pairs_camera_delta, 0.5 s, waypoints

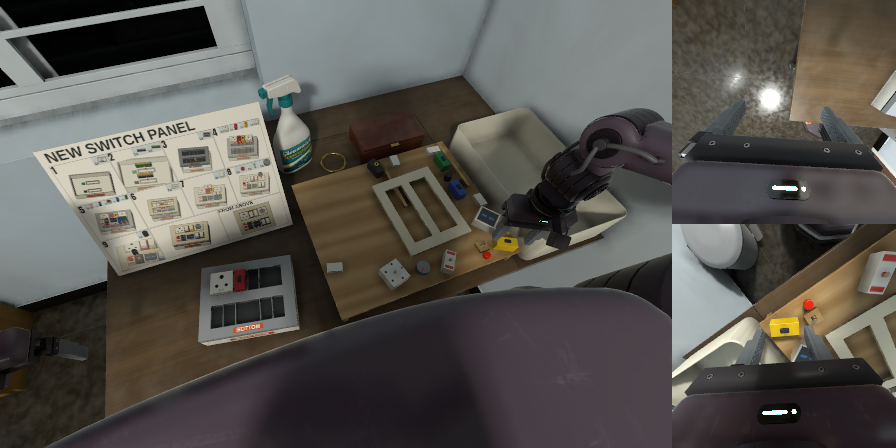R 381 28 670, 0 50 87, -99 -13 8, 57. L -491 237 519, 0 50 87, 94 -30 17, 110. Base. Head -20 60. Camera 696, 0 -50 -87

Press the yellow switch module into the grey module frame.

R: position x=-1 y=+1 z=+2 rotation rx=+0.0 ry=-0.1 rz=+0.1 | L: position x=+0 y=+0 z=+0 | base forward=-1 left=+0 turn_left=+0.0
